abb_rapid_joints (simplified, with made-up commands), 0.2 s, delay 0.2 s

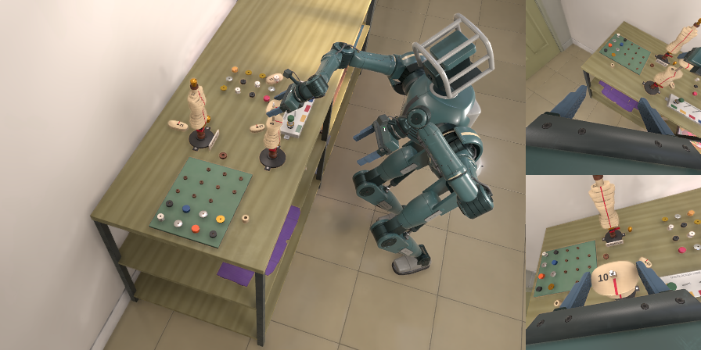R joints 108 9 -84 66 -125 100 79, 636 -91 295, 64 -36 -68, -49 -87 0, 78. L joints 138 64 -88 113 -83 88 43, 433 258 397, 72 -13 -68, -17 -98 0, 91. Torso joints 244. Base. Camera 922 1238 1585, -11 -61 -78, -98 18 0
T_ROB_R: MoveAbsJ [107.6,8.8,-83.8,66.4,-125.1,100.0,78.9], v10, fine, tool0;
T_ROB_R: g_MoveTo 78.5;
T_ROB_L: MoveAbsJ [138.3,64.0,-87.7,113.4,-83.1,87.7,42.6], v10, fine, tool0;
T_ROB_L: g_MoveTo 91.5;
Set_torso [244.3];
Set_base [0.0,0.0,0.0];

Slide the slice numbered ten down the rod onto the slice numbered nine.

T_ROB_R: MoveAbsJ [103.3,10.6,-85.7,71.3,-127.1,98.5,83.5], v150, fine, tool0;
T_ROB_R: g_MoveTo 68.5;
Set_base [0.1,0.0,0.0];
